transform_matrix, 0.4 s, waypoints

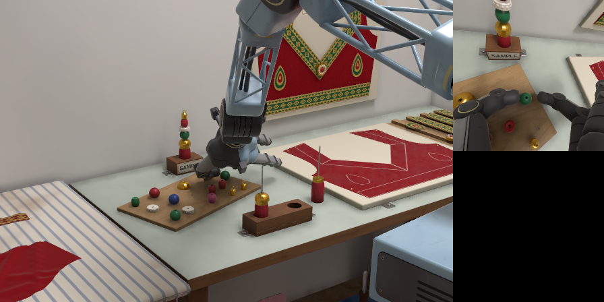R 989 -251 35, 61 -38 -70, -33 -92 21, 30, tips 0 -28 158, 30 124 157, 0 26 161, -30 124 157. Camera -307 873 696, 71 -62 -34, -66 -76 0
matrix: 0.719 -0.333 0.610 0.989 -0.106 -0.920 -0.378 -0.251 0.687 0.207 -0.696 0.035; gripper: 0.030; thumb: 0.000 -0.028 0.158; index: 0.030 0.124 0.157; middle: 0.000 0.026 0.161; ring: -0.030 0.124 0.157

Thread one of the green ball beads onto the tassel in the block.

matrix: 0.718 -0.333 0.612 0.989 -0.105 -0.920 -0.377 -0.252 0.688 0.207 -0.696 0.021; index: 0.030 0.125 0.157; middle: 0.000 0.026 0.160; ring: -0.030 0.125 0.157
